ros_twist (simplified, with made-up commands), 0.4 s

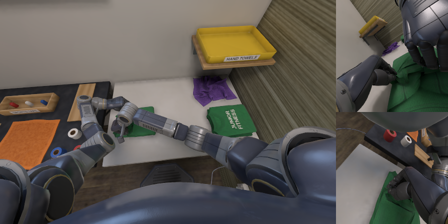R 364 210 841, 0 -16 -99, 17 97 -15, 0, tips 13 40 124, 22 50 126, 2 51 126, -12 47 121, -28 49 109. L 507 192 843, 0 -50 -87, -17 85 -49, 0, tips 13 -43 125, 22 -54 127, 1 -53 126, -13 -47 122, -28 -49 109. Base. Head -6 60. Camera 100 -5 1496, 49 -5 -87, -11 -99 0

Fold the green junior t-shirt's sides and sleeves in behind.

right_twist: {linear: {x: 0.000, y: 0.003, z: 0.001}, angular: {x: 0.06, y: -0.01, z: 0.00}}
right_gripper: {position: 0.000}
right_thumb: {thumb_x: -0.010, thumb_y: -0.062, thumb_z: 0.044}
right_index: {index_x: 0.007, index_y: 0.053, index_z: 0.028}
right_middle: {middle_x: -0.006, middle_y: 0.038, middle_z: 0.013}
right_ring: {ring_x: -0.003, ring_y: 0.033, ring_z: 0.005}
right_little: {little_x: -0.005, little_y: 0.026, little_z: 0.005}
left_twist: {linear: {x: 0.000, y: 0.005, z: 0.000}, angular: {x: 0.04, y: 0.00, z: 0.00}}
left_gripper: {position: 0.000}
left_thumb: {thumb_x: -0.010, thumb_y: 0.065, thumb_z: 0.047}
left_index: {index_x: 0.006, index_y: -0.052, index_z: 0.025}
left_middle: {middle_x: -0.004, middle_y: -0.032, middle_z: 0.013}
left_ring: {ring_x: -0.003, ring_y: -0.029, ring_z: 0.003}
left_little: {little_x: -0.005, little_y: -0.023, little_z: 0.002}
cmd_vel: {linear: {x: 0.000, y: 0.000}, angular: {z: 0.000}}
head: {pan: 0.00, tilt: 0.00}
